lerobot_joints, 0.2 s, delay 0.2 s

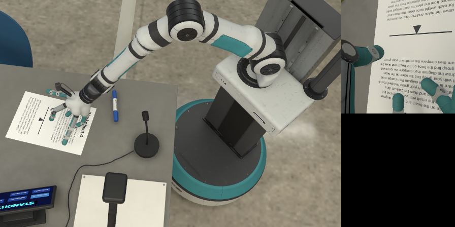R joints 35 54 95 -51 -15 -141, 666 -367 69, 63 -20 -75, -71 26 -66, 70, tips 0 -43 147, 113 -37 129, 25 35 147, -25 35 147, -113 -37 129. Torso joints 684. Camera 902 262 1444, -38 -25 -89, -75 65 13
{"j1.pos": 35.2, "j2.pos": 53.9, "j3.pos": 95.5, "j4.pos": -51.1, "j5.pos": -14.6, "j6.pos": -141.4, "grip.pos": 45, "thumb_x.pos": 0.0, "thumb_y.pos": -43.4, "thumb_z.pos": 146.8, "index_x.pos": 112.7, "index_y.pos": -36.8, "index_z.pos": 129.2, "middle_x.pos": 25.1, "middle_y.pos": 35.0, "middle_z.pos": 147.0, "ring_x.pos": -25.1, "ring_y.pos": 35.0, "ring_z.pos": 147.0, "little_x.pos": -112.8, "little_y.pos": -36.8, "little_z.pos": 129.2, "t1.pos": 683.7}

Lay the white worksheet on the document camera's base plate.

{"j1.pos": 37.3, "j2.pos": 57.9, "j3.pos": 93.3, "j4.pos": -53.9, "j5.pos": -21.1, "j6.pos": -146.1, "grip.pos": 44, "thumb_x.pos": 0.0, "thumb_y.pos": -43.3, "thumb_z.pos": 146.9, "index_x.pos": 113.2, "index_y.pos": -37.0, "index_z.pos": 129.2, "middle_x.pos": 24.6, "middle_y.pos": 34.3, "middle_z.pos": 146.5, "ring_x.pos": -24.6, "ring_y.pos": 34.3, "ring_z.pos": 146.5, "little_x.pos": -113.2, "little_y.pos": -37.0, "little_z.pos": 129.2, "t1.pos": 683.7}
